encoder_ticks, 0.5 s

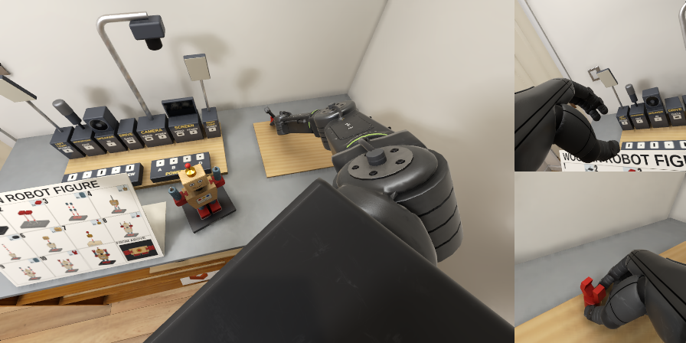R joints 45 50 -87 42 12 -26 158, 564 -585 854, 60 6 -80, 9 -100 0, 8, tips 12 24 104, 13 52 106, 5 36 60, -8 34 53, -18 33 48. L joints 106 65 -111 118 37 -36 87, 581 200 1214, 38 -34 -86, -92 0 -40, 35, tips 13 -15 104, 20 -63 105, 5 -63 106, -8 -33 55, -18 -33 50. Torso joints 873. Base. Head -43 57. Camera 105 -48 1529, 39 -37 -84, -68 -73 0
2565,2619,1063,2523,2185,1750,3844,8,12,24,104,13,52,106,5,36,60,-8,34,53,-18,33,48,3253,2791,790,3386,2469,1636,3035,35,13,-15,104,20,-63,105,5,-63,106,-8,-33,55,-18,-33,50,873,0,0,2048,1557,2700

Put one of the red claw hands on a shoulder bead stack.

2530,2797,1122,2876,2105,1695,3803,0,13,31,103,14,45,104,5,36,57,-8,34,50,-17,33,46,3253,2791,790,3386,2470,1636,3034,36,13,-14,104,20,-63,105,5,-63,106,-9,-33,55,-18,-33,50,873,0,0,2048,1557,2700
